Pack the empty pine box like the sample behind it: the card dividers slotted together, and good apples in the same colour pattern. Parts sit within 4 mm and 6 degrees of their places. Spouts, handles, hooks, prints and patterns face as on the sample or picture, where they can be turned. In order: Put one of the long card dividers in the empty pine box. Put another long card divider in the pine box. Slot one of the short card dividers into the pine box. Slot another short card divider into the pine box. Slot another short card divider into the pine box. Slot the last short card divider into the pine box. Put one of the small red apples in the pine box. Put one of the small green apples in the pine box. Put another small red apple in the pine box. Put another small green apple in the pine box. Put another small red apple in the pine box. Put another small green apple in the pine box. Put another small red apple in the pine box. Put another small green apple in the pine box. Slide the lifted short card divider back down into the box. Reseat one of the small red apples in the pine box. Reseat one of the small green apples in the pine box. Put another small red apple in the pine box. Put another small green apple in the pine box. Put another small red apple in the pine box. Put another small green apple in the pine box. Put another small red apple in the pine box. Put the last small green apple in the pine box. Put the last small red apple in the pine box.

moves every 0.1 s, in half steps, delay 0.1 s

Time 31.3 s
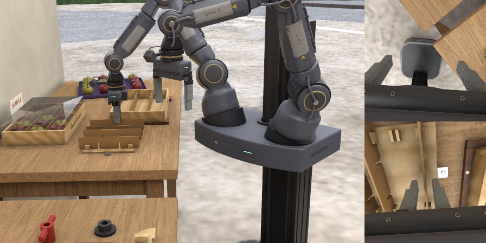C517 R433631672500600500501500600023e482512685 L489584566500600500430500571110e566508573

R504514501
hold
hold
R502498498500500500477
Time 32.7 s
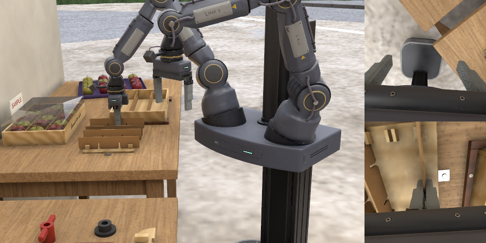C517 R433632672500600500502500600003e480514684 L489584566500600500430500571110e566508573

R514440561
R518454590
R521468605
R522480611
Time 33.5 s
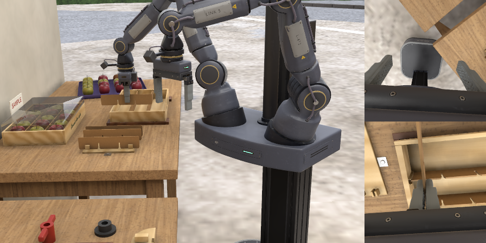C517 R440619709500600499502501600002e495508689 L489584566500600500430500571110e565508573

R524488613
R524488613
R524488611
R524488613
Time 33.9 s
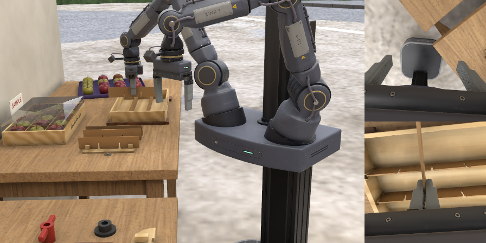C517 R444617732500600499502501600002e492510692 L489584566500600500430500571110e565508573

R524488615e476526537
R522492611
R522498603
R521510593
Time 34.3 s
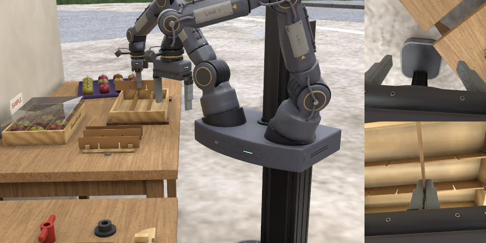C517 R448615755500600499501501600002e487515699 L489584566500600500430500571110e565508573

R518522578
R512532551
R506534523
R503522505
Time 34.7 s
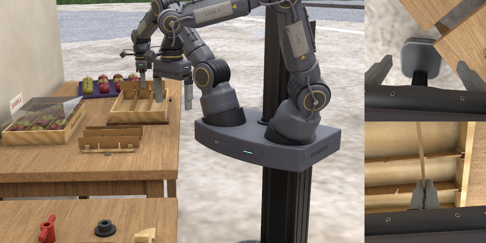C517 R451620769500600499502501600002e482522707 L489584566500600500430500571110e566508573

R502508498
hold
R502498500
hold
R506500501
R508502499
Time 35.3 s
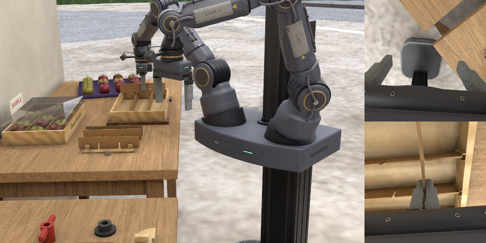C517 R451622769500600500502500600002e481524709 L489584566500600500430500571110e566508573

R508506499
R504506499
R502508500
R502506500
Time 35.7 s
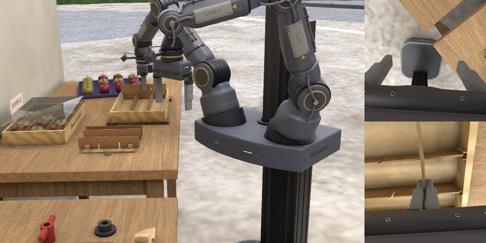C517 R452623769500600500502500600002e481524709 L489584566500600500430500571110e566508573

R502504500
hold
hold
hold
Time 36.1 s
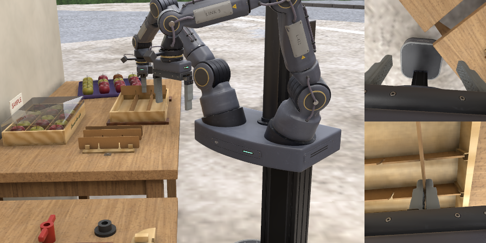C517 R451625769500600500502500600002e481524709 L489584566500600500430500571110e566508573

R502510500
R502524500
R504534499
R504534499
R502534500
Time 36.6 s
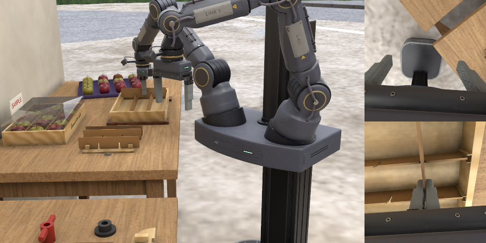C517 R451628769500600500502500600002e480526710 L489584566500600500430500571110e566508573

R502534500
R502526500
R502518498
R502508498500498500500
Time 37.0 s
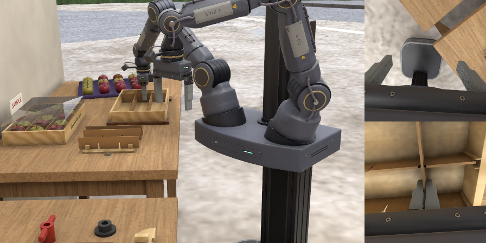C517 R451635769500600500502500600002e478529712 L489584566500600500430500571110e565508573

hold
R502504498
hold
R502498500500500500500
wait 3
R502498498500500500521
hold
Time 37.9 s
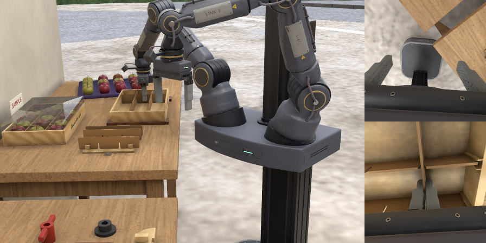C517 R452635769500600500501500600002e478529713 L489584566500600500430500571110e565508573

hold
hold
hold
R502482500
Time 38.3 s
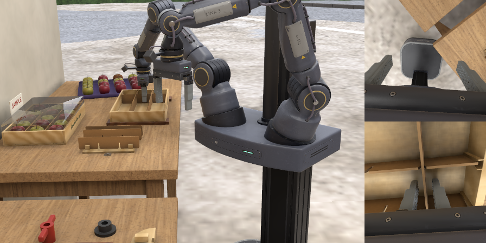C517 R451635769500600500501500600023e478529712 L489584566500600500430500571110e566508573

R502462498
R502440490
R500432478
R494438450
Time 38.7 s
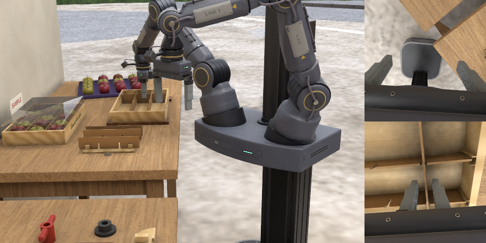C517 R451629768500600500501500600023e480526710 L489584566500600500430500571110e566508573

R487454417
R485474394
R482486388
R484494388
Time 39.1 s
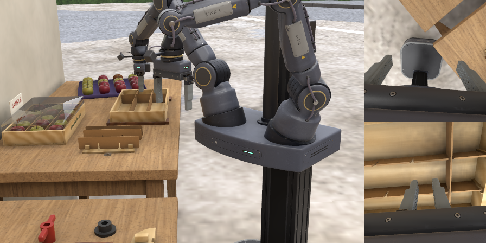C517 R449620756500600500501500600023e486516700 L489584566500600500430500571110e566508573

R482496386
R484496388
R482498386
R482496386
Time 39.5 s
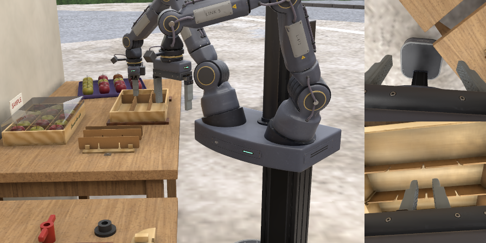C517 R445619731500600500501500600023e492510693 L489584566500600500430500571110e565508573

R484496390
R484496388
R484496386
R482496386
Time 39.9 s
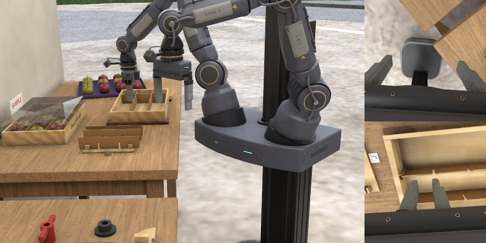C517 R441618707500600500501500600023e496507689 L489584566500600500430500571110e565508573

R482496386
R484496388
R484496388
R484498390
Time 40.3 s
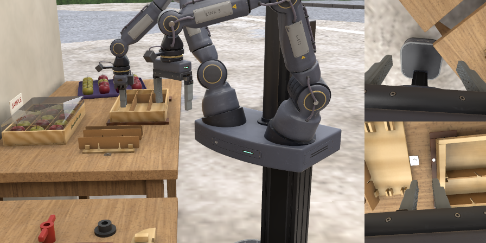C517 R437618684500600500501500600023e496507688 L489584566500600500430500571110e565508573

R484500390
R484504398
R489512409
R491520432
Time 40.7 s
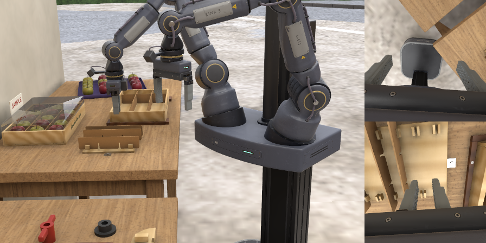C517 R434618665500600500501500600023e489509684 L489584566500600500430500571110e566508573

R495524459
R499518482
R503508494
R504500501
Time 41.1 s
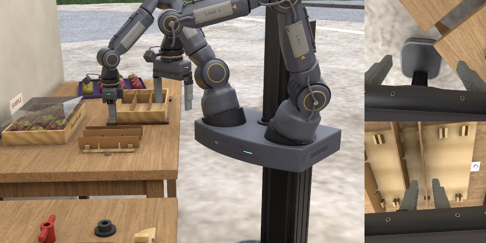C517 R431623652500600500501500600023e483512681 L489584566500600500430500571110e566508573

hold
hold
hold
R500512500
R500528500
